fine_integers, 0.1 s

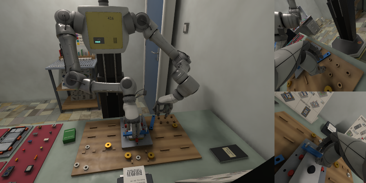R 577 131 63, 4 0 -100, 100 1 4, 27, tips 15 28 134, 26 71 136, 7 72 135, -11 46 61. L 464 311 70, -1 -3 -100, 38 93 -3, 29, tips 15 -28 134, 26 -73 136, 7 -73 135, -11 -43 71. Base. Camera 1088 63 544, -88 14 -45, 15 99 1
57748,13056,6293,21953,22082,356,2700,1494,2836,13379,2587,7145,13589,683,7167,13528,-1068,4571,6111,46383,31057,7019,-6036,-30765,506,2866,1490,-2815,13384,2555,-7297,13560,654,-7306,13492,-1063,-4345,7117,0,0,0

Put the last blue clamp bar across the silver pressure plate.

57740,13054,6318,21953,22082,355,2796,1505,2859,13376,2585,7285,13590,681,7197,13527,-1069,4316,6827,46379,31064,7023,-6037,-30766,509,2866,1455,-2809,13382,2554,-7302,13559,652,-7311,13489,-1065,-4344,7127,3,-3,-2
